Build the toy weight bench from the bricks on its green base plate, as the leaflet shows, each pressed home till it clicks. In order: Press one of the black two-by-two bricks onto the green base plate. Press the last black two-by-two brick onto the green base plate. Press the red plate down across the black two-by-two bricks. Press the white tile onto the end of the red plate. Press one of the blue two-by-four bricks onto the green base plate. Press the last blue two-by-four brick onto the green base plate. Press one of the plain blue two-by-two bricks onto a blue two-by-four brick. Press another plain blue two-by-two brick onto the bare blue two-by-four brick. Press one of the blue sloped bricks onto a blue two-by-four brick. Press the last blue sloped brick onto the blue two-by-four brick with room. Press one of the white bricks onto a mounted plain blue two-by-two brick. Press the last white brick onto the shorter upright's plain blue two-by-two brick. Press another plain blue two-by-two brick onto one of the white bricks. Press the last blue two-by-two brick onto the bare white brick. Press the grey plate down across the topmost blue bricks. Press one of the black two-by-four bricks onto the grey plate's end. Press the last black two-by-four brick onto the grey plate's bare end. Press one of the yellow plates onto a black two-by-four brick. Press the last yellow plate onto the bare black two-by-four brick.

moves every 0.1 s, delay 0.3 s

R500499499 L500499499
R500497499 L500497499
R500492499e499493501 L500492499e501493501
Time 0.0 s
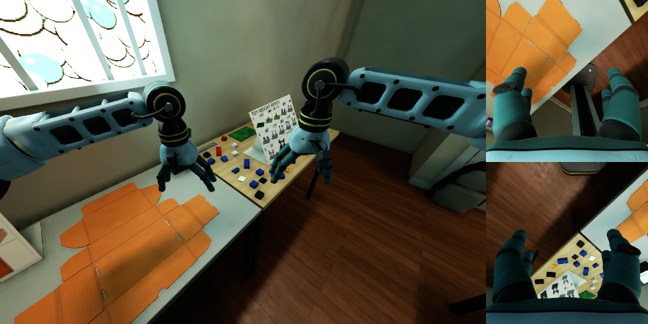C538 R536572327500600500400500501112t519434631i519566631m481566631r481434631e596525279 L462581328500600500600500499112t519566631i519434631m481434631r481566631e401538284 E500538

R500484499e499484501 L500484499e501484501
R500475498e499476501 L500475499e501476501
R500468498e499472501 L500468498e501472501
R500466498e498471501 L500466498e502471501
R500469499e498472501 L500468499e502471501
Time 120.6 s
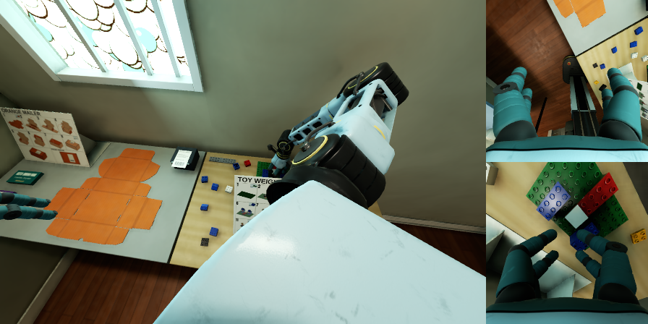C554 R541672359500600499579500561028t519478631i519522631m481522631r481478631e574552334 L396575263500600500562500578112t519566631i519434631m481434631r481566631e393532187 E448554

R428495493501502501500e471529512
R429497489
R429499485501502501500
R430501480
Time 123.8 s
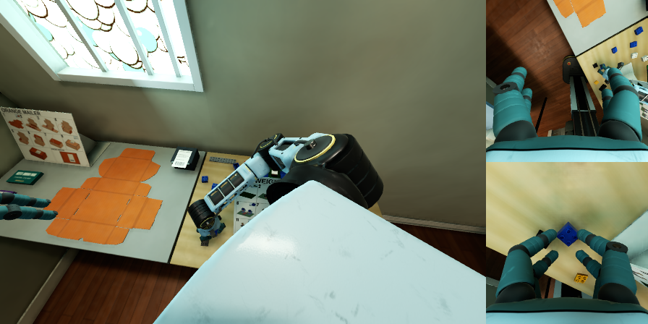C554 R468683291500600500585499553028t519478631i519522631m481522631r481478631e527598329 L397575263500600500562500578112t519566631i519434631m481434631r481566631e394531187 E448554

R502507500
R503515501
R503520501
R502518500t499505500i500495500m500495500r500505500
R501512500500500501500
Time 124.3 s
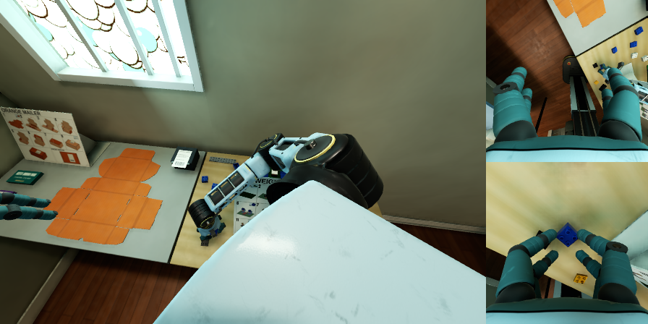C554 R468684292500600500585499553028t519478631i519522631m481522631r481478631e527598329 L397575263500600500562500578112t519566631i519434631m481434631r481566631e394531187 E448554

R501506500t500505500i500495500m500495500r500505500
R501502500t500505500i500495500m500495500r500505500
R501501499t500505500i500495500m500495500r500505500
Rt500505500i500495500m500495500r500505500
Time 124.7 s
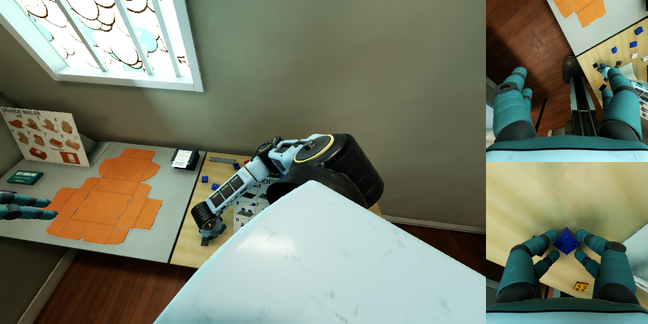C554 R468690292501600500585499553021t518482631i519519631m481519631r481481631e527600327 L397575263500600500562500578112t519566631i519434631m481434631r481566631e394531187 E448554

Rt500505500i500495500m500495500r500505500
Rt500501499i500498499m500498499r500501499
Rt500509496i500485494m500486494r500513494
Rt500517491i500473485m500474485r500525486
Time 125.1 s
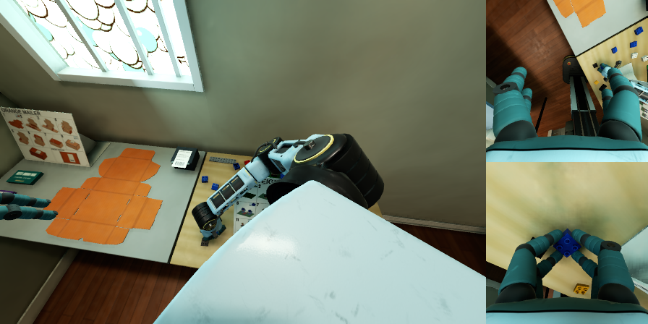C554 R468691292500600500585500553011t519487631i519514632m481514631r481486631e527601327 L397575263500600500562500578112t519566631i519434631m481434631r481566631e394531187 E448554

Rt500522488i500468479m500467479r500532480
Rt499515493i500477487m500476487r500525487
Rt499512494i500480489m500478488r500523488
R501491500
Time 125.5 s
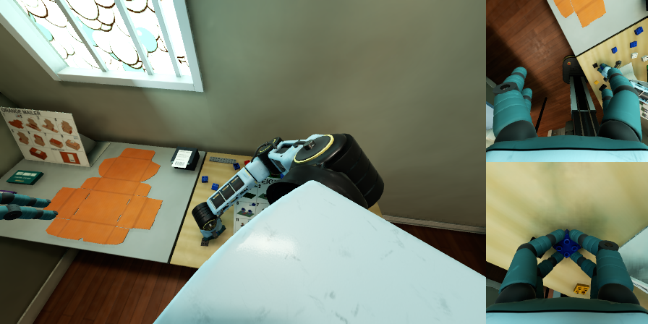C554 R468691292500600500585500553003t519491630i519510630m481511630r481488630e527601327 L397575263500600500562500578112t519566631i519434631m481434631r481566631e394531187 E448554

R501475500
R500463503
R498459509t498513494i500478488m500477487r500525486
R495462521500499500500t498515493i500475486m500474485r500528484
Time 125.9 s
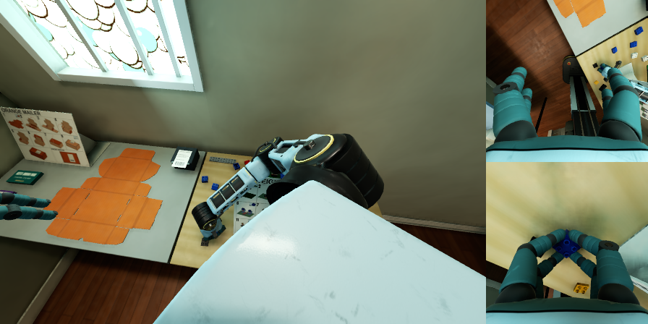C554 R469689292500600500585500553003t520491629i519510630m481511630r481488630e527600327 L397575263500600500562500578112t519566631i519434631m481434631r481566631e394531187 E448554

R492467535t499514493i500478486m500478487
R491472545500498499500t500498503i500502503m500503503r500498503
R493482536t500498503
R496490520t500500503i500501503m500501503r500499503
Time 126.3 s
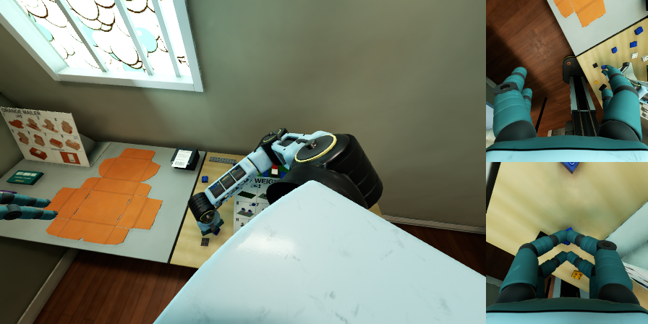C554 R467676296499600500585500553000t519494628i519505628m481505627r481494628e529596332 L397575263500600500562500578112t519566631i519434631m481434631r481566631e394532187 E448554

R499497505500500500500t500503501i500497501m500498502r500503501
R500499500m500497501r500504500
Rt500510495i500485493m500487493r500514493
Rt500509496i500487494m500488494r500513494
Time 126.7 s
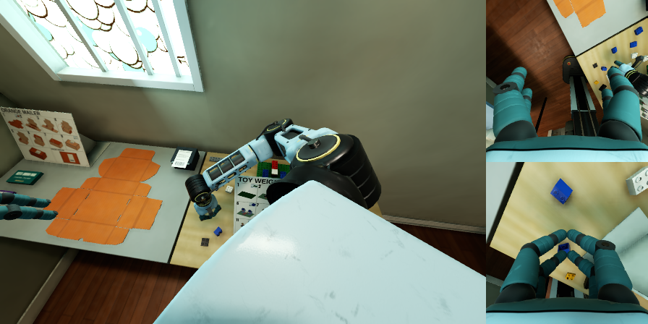C554 R465671307500600500584500554000t519493632i519508631m481507631r481492631e531590336 L397575263500600500562500578112t519566631i519434631m481434631r481566631e394531187 E448554

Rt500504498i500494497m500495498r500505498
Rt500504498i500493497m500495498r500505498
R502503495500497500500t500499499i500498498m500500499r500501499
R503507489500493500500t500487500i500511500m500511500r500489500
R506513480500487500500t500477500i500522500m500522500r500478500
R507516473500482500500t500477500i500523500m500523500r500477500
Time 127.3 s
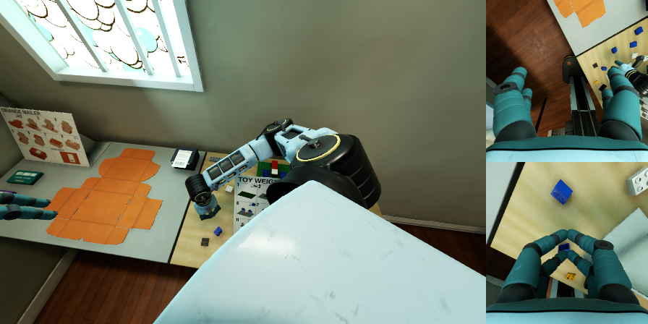C554 R465671307500600500584500554000t519495631i519507632m481506631r481494631e531590336 L397575263500600500562500578112t519566631i519434631m481434631r481566631e394531187 E448554

R508518472500481500500t500486500
R507518475500483500500
R505518484500488500500t500499500m500502500
R503516491i500501500r500499500
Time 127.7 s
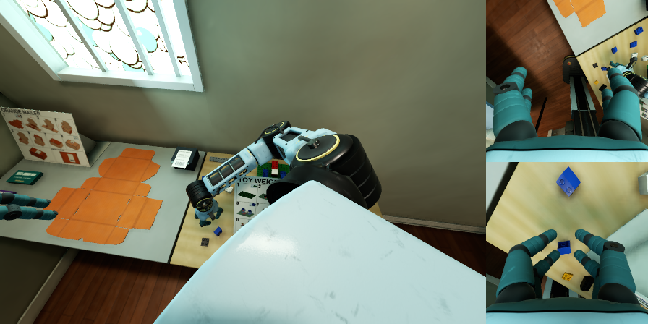C554 R466674302500600500577500564033t519474631i519523632m481523632r481477632e530592335 L397575263500600500562500578112t519566631i519434631m481434631r481566631e394531187 E448554

R502511497
hold
hold
R501500500
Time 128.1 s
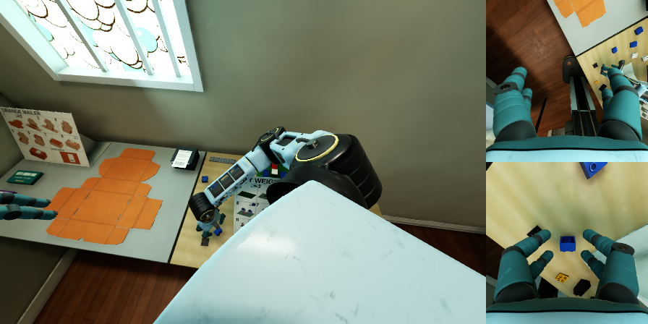C554 R468681296501600500565499576045t519469631i519531631m481531631r481469631e528595332 L397575263500600500562500578112t519566631i519434631m481434631r481566631e394531187 E448554

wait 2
R501506500
R502513501
R502517501
R502516500t500506500i500494500m500494500r500506500
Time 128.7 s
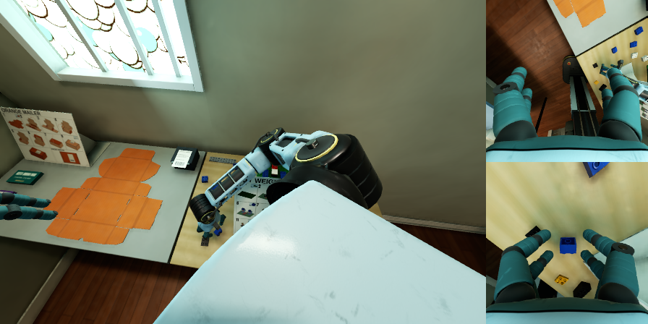C554 R468682295500600500565500576045t519469631i519531631m481530631r481469631e527595332 L397575263500600500562500578112t519566631i519434631m481434631r481566631e394531187 E448554

R501510500t500512500i500488500m500488500r500512500
R501506499t500512500i500488500m500488500r500512500
Rt500503499i500495499m500495499r500505499
Rt500504498i500492497m500490497r500509497
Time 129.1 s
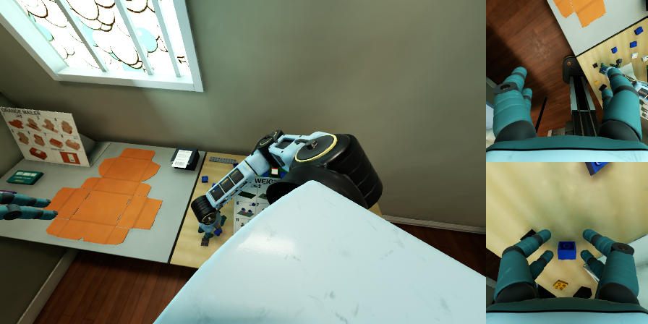C554 R468687296501600500565500576043t519470631i519530631m481529631r481470631e527597330 L397575263500600500562500578112t519566631i519434631m481434631r481566631e394531187 E448554

Rt500507497i500488495m500485494r500515495
Rt500509497i500487495m500483494r500517494
Rt500506498i500491497
Rt500502499
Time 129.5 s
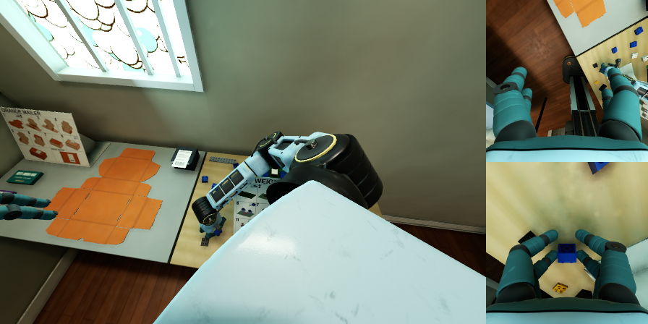C554 R468688296500600500565500576023t519480630i519519630m481522631r481478631e527597330 L397575263500600500562500578112t519566631i519434631m481434631r481566631e394532187 E448554

Ri500499500
hold
hold
R500500500t500498501i500503501m500487496r500513496
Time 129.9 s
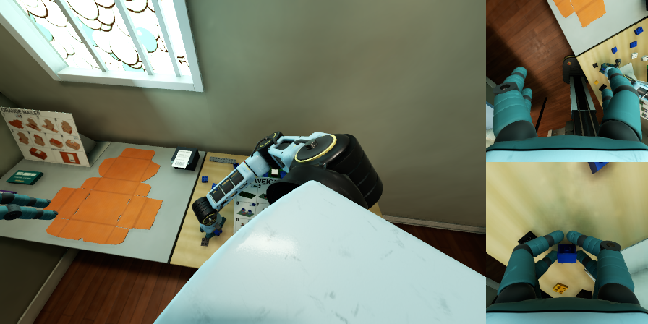C554 R468688296500600500565500576003t519488628i519507626m481521631r481478631e527597330 L397575263500600500562500578112t519566631i519434631m481434631r481566631e394531187 E448554

R500501500t500497502i500505502m500489497r500511497
R499501501t500496501i500506502m500490497r500510497
R497501502t500497501i500505502m500491498r500509498
R495501504m500492498r500508498
R494501506t500498501i500503501r500507498
R493502506m500493497
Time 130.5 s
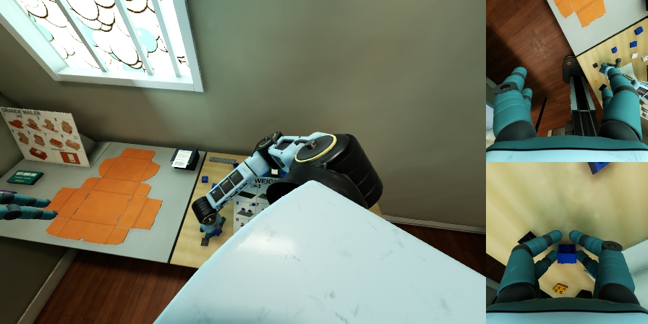C554 R468689296500600500565500576011t519485629i519511628m481521631r481478631e526598330 L397575263500600500562500578112t519566631i519434631m481434631r481566631e394532187 E448554

R493502506m500493498r500507498
R493503506r500507498
R494504505i500501500
R495505505
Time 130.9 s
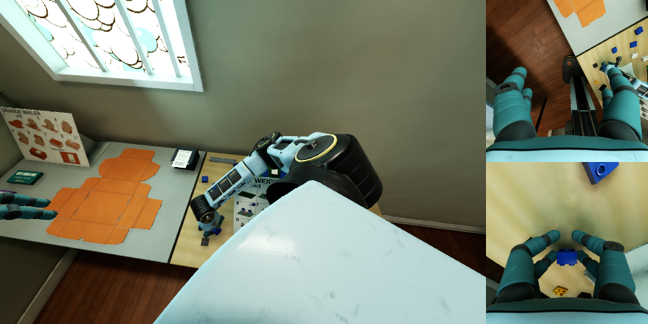C554 R466689298501600500565500576016t519483630i519514629m481521631r481478631e525597330 L397575263500600500562500578112t519566631i519434631m481434631r481566631e394532187 E448554

R496505504
R498504503t500499500
R499502501r500506499
hold
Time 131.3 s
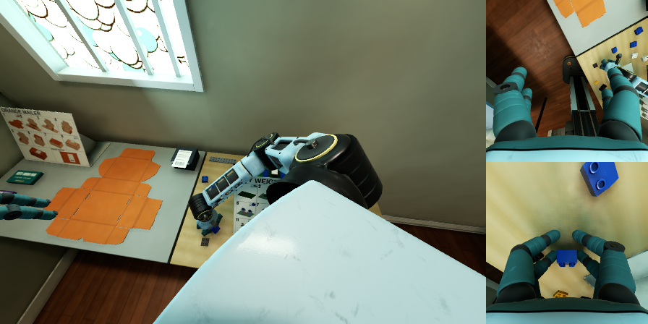C554 R464691300500600500565500576017t519483630i519515629m481522631r481478631e524598329 L397575263500600500562500578112t519566631i519434631m481434631r481566631e394531187 E448554

hold
Ri500501500m500494498
hold
hold
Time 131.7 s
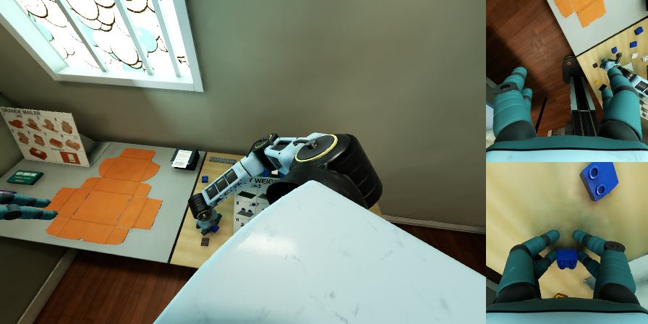C554 R463691300500600500565500576018t519482630i519515629m481522631r481478631e523598329 L397575263500600500562500578112t519566631i519434631m481434631r481566631e394531187 E448554

Rr500506498
hold
hold
hold
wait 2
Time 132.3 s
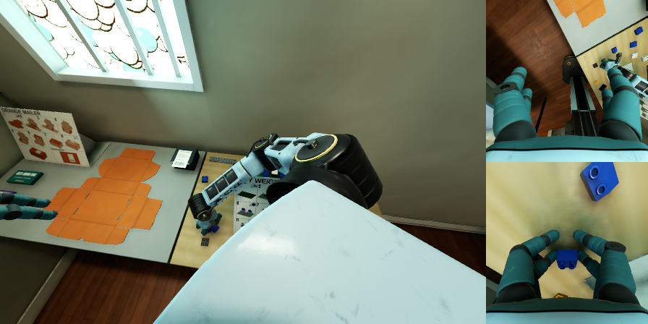C554 R463691300500600500565500576019t519482630i519516629m481522631r481478631e523598329 L397575263500600500562500578112t519566631i519434631m481434631r481566631e394531187 E448554

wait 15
Rt500497500i500503501m500497499r500503499
Rt500493501i500509502m500503500r500497500
Rt500490501i500512502m500507500r500494500
Ri500510501r500493500
hold
Rr500498500
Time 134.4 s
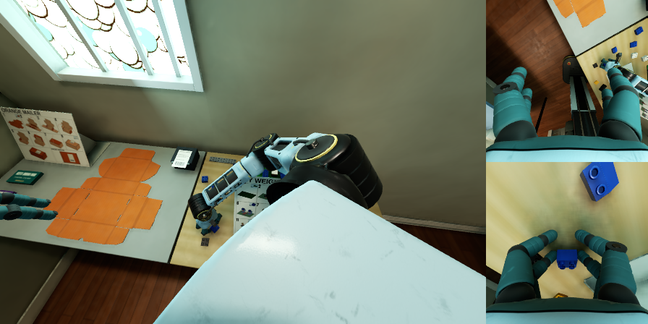C554 R463691300500600500565500576028t519477631i519521630m481523631r481476631e523598329 L397575263500600500562500578112t519566631i519434631m481434631r481566631e394531187 E448554

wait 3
R501496499
R501491499
R501486500
R501482500
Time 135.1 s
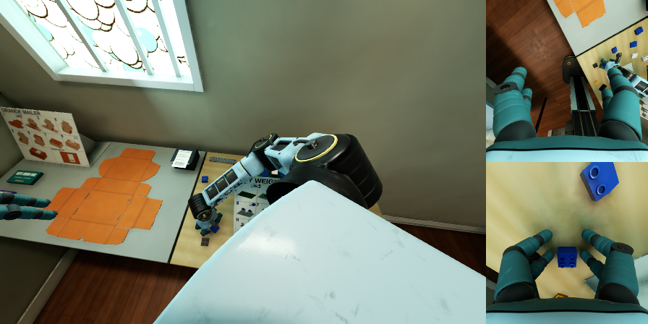C554 R463691300500600500565500576041t519471631i519529631m481529631r481471631e523598329 L397575263500600500562500578112t519566631i519434631m481434631r481566631e394531187 E448554

R501481500
R501482499500502500500
R502484498500508500500
R504487496500517500500t500505500i500495500m500496500r500504500
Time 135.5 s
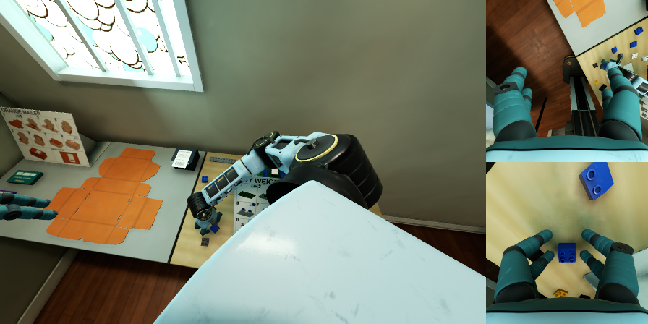C554 R463688300500600500565500576042t519471631i519529631m481529631r481471631e524597330 L397575263500600500562500578112t519566631i519434631m481434631r481566631e394531187 E448554

R507490494500527500500
R509492492500535500500t500505500m500496500r500504500
R511496492500540500500t500503500i500496500m500496500r500504500
R510498492500541500500
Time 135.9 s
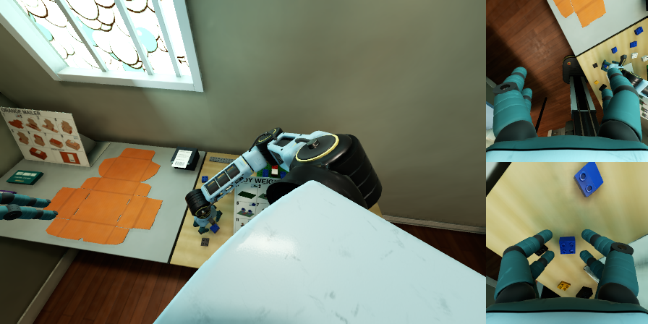C554 R464682300500600500571500570040t519472631i519528631m481528631r481472631e526595332 L397575263500600500562500578112t519566631i519434631m481434631r481566631e394531187 E448554

R509502493500536500500t500504499i500493499m500494499r500506499
R507505494500529500500t500502500i500498500m500498500r500502500
R505508496500518500500t500499500i500501500
R503509497500509500500m500501501r500499501
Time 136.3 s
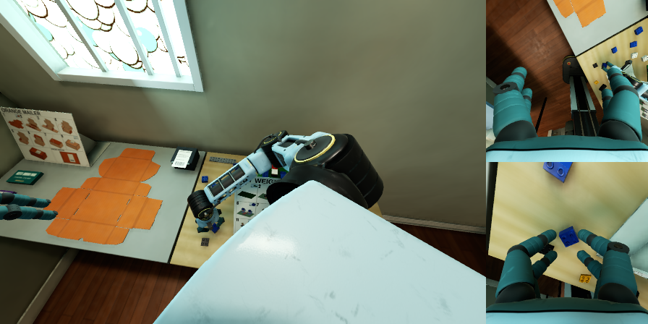C554 R467680298500600500594500534029t519478631i519523631m481524631r481476631e530597330 L397575263500600500562500578112t519566631i519434631m481434631r481566631e394531187 E448554

hold
hold
hold
hold
